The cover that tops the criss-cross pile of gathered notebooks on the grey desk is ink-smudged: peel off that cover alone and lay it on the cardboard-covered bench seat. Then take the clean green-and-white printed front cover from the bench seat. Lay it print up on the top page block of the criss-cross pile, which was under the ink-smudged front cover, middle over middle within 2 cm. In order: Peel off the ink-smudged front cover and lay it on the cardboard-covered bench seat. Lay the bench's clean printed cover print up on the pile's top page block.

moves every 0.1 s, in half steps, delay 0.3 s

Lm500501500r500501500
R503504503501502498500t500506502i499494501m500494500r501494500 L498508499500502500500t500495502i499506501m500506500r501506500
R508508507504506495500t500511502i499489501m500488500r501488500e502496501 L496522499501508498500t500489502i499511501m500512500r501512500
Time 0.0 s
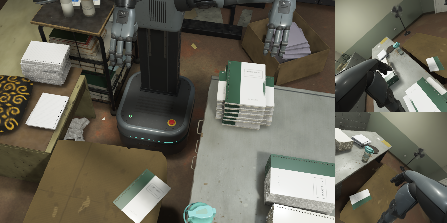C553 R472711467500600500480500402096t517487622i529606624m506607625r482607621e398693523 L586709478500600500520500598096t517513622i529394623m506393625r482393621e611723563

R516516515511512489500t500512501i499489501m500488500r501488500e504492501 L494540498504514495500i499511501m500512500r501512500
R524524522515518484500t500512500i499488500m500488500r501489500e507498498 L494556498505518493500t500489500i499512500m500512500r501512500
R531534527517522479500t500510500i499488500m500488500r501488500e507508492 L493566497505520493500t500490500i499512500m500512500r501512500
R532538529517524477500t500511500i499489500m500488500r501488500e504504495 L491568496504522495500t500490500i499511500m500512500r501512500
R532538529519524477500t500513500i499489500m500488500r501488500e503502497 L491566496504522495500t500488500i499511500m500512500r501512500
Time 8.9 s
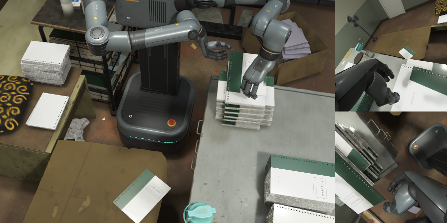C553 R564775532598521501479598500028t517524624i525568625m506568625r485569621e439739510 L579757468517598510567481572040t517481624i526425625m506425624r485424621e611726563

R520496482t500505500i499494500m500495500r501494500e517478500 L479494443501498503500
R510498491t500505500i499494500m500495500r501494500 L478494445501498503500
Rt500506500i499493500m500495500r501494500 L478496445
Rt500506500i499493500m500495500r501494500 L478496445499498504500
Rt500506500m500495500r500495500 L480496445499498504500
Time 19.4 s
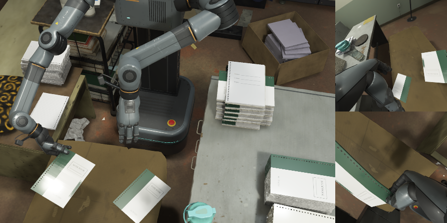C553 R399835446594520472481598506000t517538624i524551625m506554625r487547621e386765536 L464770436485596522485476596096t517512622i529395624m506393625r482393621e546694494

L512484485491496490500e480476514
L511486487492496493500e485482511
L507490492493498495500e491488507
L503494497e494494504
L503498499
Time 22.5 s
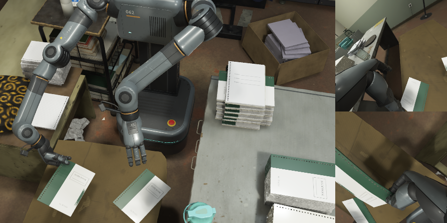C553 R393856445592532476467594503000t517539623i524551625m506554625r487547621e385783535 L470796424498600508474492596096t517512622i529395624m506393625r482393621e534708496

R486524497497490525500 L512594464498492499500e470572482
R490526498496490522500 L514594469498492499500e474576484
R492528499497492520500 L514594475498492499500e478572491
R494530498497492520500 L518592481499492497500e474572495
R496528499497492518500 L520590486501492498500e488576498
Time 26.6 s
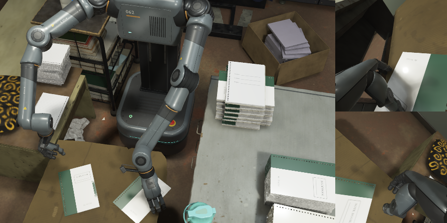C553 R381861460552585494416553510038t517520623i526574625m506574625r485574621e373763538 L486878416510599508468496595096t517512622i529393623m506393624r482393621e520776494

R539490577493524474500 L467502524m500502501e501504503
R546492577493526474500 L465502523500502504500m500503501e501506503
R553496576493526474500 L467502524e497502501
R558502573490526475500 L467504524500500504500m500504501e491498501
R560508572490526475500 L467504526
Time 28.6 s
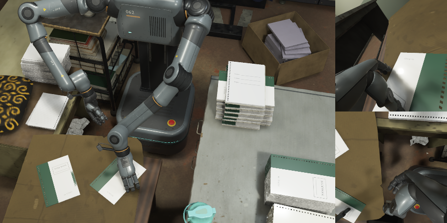C553 R425863508566538435473593526038t517520623i526574625m506574625r485574621e357760575 L457878440505600506469496595096t517513622i529395624m506393625r482393621e512774496

L511506493
L523506485502502501500
L534506477502504501500m500501501
L541506471503504499500m500498500
R500500500 L542508469503504499500m500496500
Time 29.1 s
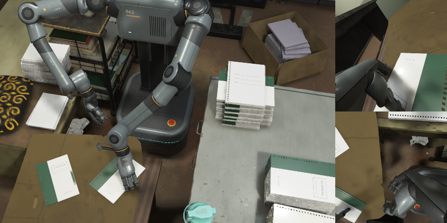C553 R425863508566538435473593526038t517520623i526574625m506574625r485574621e357760575 L457878440505600506470496595096t517513622i529395624m506397625r482393621e512774496

L542508467502504501500m500495500
L542506467504504501500m500494500
L544506468504504501500m500494499
L544508469502504501500m500494499e520496493
L544508469502504501500
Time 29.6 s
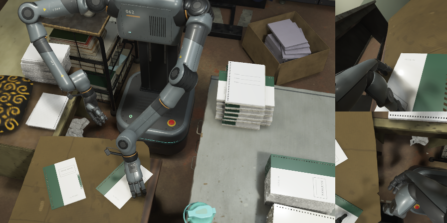C553 R425863508566538435473593526038t517520623i526574625m506574625r485574621e357760575 L467878432505600505474497597096t517513622i529395624m506397625r482393621e518773494

L542506469
R501500498 L542506469503502499500
L538506474503504499500
L531506480
L522506487
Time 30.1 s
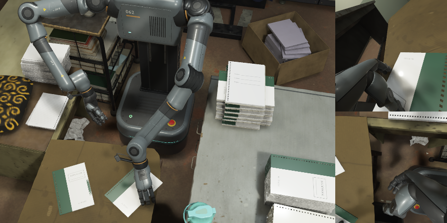C553 R425863508566538435473592526038t517520623i526574625m506574625r485574621e357760575 L476878424505600505478496597096t517513622i529395624m506392624r482393621e524772492

L514506492504500501500i500498499m500499501
hold
hold
hold
L504506500i500497499
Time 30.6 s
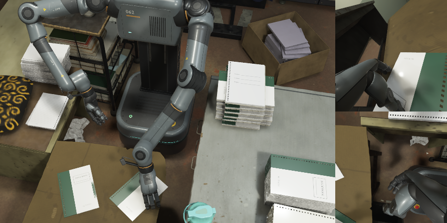C553 R425863508566538435473592526038t517520623i526574625m506574625r485574621e357760575 L481878420506600505480496598096t517513622i529396624m506393624r482393621e526773492

L502502501503498499500
L500500500
L497498503502498501500
L491498507502498501500
L486498510m500501500
L477500515m500502500
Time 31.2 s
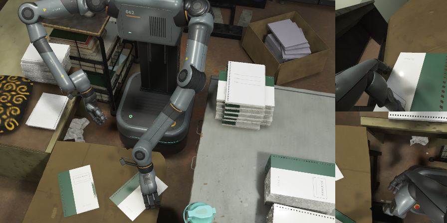C553 R425864508566538435473592527038t517520623i526574625m506574625r485574621e357760575 L481878420506600506479496598096t517513622i529394624m506391625r482393621e526773492

L471500521e482494502
L467500524
R500500500 L467500524
L469500525
L469500525
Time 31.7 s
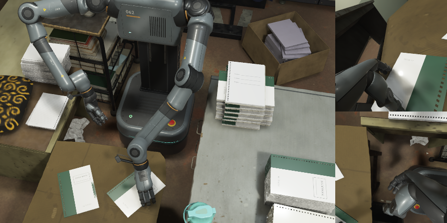C553 R425863508566538435473592526038t517520623i526574625m506574625r485574621e357760575 L475877424506600506478495597096t517512622i529394623m506392625r482393621e524772492

L471500525
L470500527500502500500
L474500522
L481500516
L492502510
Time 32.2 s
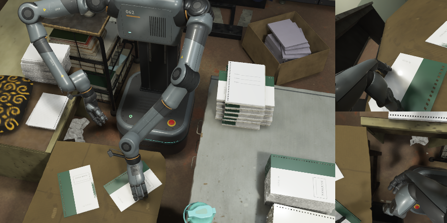C553 R425863508566538435473592527038t517520623i526574625m506574625r485574621e357760575 L467877431506600506478495597096t517512622i529394623m506393625r482393621e520772493

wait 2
L500500500
hold
L499500504502502501500
L495502509502504501500m500501499
L488502519500506500500
L483502528500510500500e497488497
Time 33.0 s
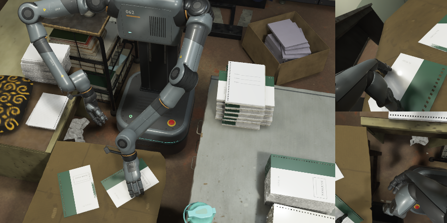C553 R425863508566538435473592526038t517520623i526574625m506574625r485574621e357760575 L464877434506600506479495598096t517512622i529394623m506392625r482393621e518772493

L480500535500514500500
L478500541500514500500
L479500543500514500500m500500501
L479500545502516501500
L480500546502516501500
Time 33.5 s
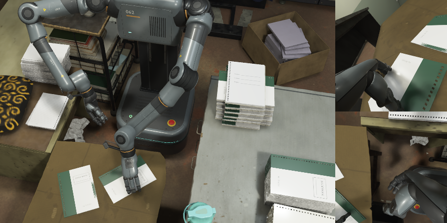C553 R425863508566538435473592526038t517520623i526574625m506574625r485574621e357760575 L460878440506600506486495599096t517513622i529394623m506393624r482393621e518770492

L480502546500516500500
L483502539500514500500e496492499
L486500531502510501500i500501500e494492498
L494500517e498496499
hold
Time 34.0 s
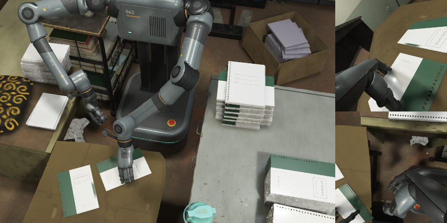C553 R425863508566538435473592526038t517520623i526574625m506574625r485574621e357760575 L455878452507600504500496600096t517513622i529394623m506392625r482393621e519769492

Li500497499
L500502500
L499502502500502500500i500496499
R506504500499502497500 L498502512500504500500i500497499
R513510499 L495502524500508500500i500498499
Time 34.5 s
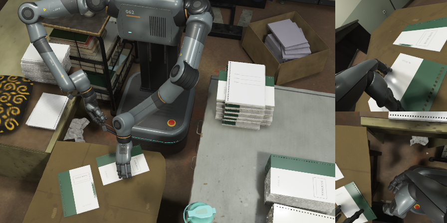C553 R425863508566538435473592526038t517520623i526574625m506574625r485574621e357760575 L453877456507600505505495600096t517513622i529397624m506393625r482393621e519767491

R518514498496504499500 L491500535502512501500m500501500
R522516498496506499500 L489500541502514501500
R522518498497506497500 L489500545500516500500e494492498
R522518498497504497500 L492502544500516500500m500501500
R522518498497504497500 L491502540500514500500
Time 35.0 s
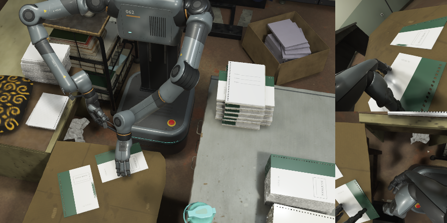C553 R427865508566536434474593526038t517520623i526574625m506574625r485574621e358763575 L452878460507600504511495599096t517513622i529394623m506392624r482393621e519767491

R524516498497506497500 L494498534502512501500i500497499
R524518498497506497500 L497486525503508499500i500496499
R524518498495506496500 L499472508501504498500
R522518498494506498500 L501458487500502500500i500499500
R522518498496506499500 L501448468i500501500e509456488
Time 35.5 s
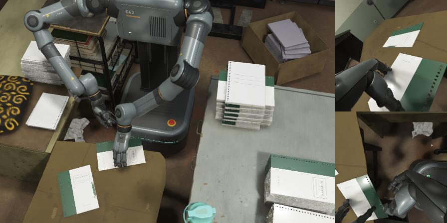C553 R433870507563532430479595524038t517520623i526574625m506574625r485574621e360773577 L450878471507600503524495597096t517513622i529395624m506393624r482393621e519766491

R524518498497504497500 L501442447e511446489
R524518498497504497500 L500438432
R524518498497506497500 L500438425
R524518498497506497500 L502440428
R522518498495506496500 L501454447e503468497
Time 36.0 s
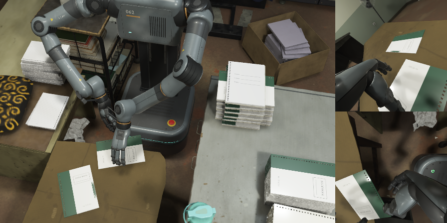C553 R440875506561527425483596521038t517520623i526574625m506574625r485574621e364783581 L450866466508600503526495596096t517513622i529394623m506393624r482393621e522756488

R522516498e525536524 L501470464
R519514501496504499500 L500488483
R515512499498504499500 L500496496
hold
hold
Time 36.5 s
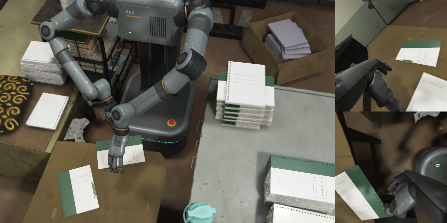C553 R446879505558523422487597518038t517520623i526574625m506574625r485574621e370793586 L450853451508600503526495597096t517513622i529394623m506393624r482393621e524747487

L500500500
hold
R501500498t500502500i500497500m500497500r500498500 L501498498t500498501i499508502m500503500r500503500
R504500491t500505500i499494500m500494500r500496500e506508502 L501486492t500492501i499513501m500509500r501508500
R507500481r500496500e511514500 L501470481t500488501i499515501m500512500r501511499
R509500471498502499500t500504500i499494500m500494500r500496500e514516492 L498446465501500503500t500487501i499512500m500512500r501510499
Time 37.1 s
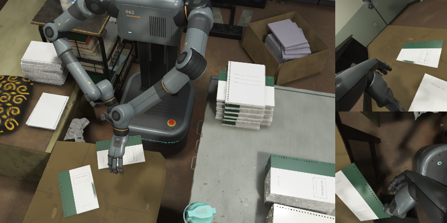C553 R448881505557522421487598518038t517520623i526574625m506574625r485574621e373796588 L450853450508600503526495597096t517513622i529394623m506393624r482393622e524747487

R512500464t500504500i499494500m500494500r500496500e515516482 L499424451i499512500m500512500r501511500
R510500461500502500500i499494500m500494500r500496500e514514475 L499410440501502503500i499512500m500512500r501512500
R512500462t500504500i499494500m500494500r500496500e512514473 L500406438503502503500i499512500m500512500r501512500
R510500467t500504500i499494500m500494500r500496500 L504406439t500498498i500505500m500512500r501512500
R507500475t500504500i499494500m500494500r500496500 L505406442501502503500t500492499i500504500m500505500r500505500
